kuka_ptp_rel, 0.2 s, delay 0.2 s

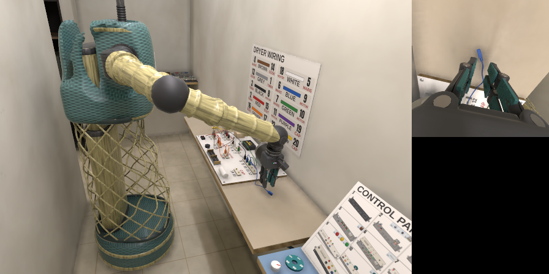R joints 94 60 60 88 97 63 100, 755 -487 910, -1 6 -100, -97 -24 0, 26. Torso joints 803. Base. Camera 442 -1426 1589, 3 89 -45, 100 -2 3

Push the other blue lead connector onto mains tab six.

PTP_REL {A1 -0.19, A2 -0.14, A3 0.00, A4 -0.21, A5 0.06, A6 -0.10, A7 -1.54}
